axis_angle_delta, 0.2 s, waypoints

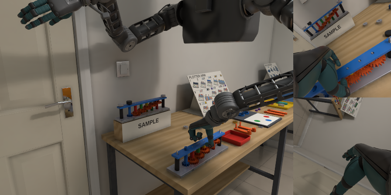R 744 -135 534, 53 -72 -44, 75 64 -15, 96, tips 15 -12 123, 21 106 124, 4 106 125, -13 107 122. L 269 130 66, -3 -2 -100, -1 100 -2, 25, tips 16 -19 107, 17 -74 108, 7 -44 67, -10 -42 60. Base. Camera 923 579 451, -62 -75 -23, -77 64 -2

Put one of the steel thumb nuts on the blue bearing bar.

right position: 0.0 0.0 0.0
left position: 0.0 0.0 0.0; gripper: 2.4; thumb: 0.0 -0.1 0.0; index: 0.0 0.1 0.0; middle: 0.0 0.0 0.5; ring: 0.0 0.1 0.5
base: 0.0 0.0 0.0
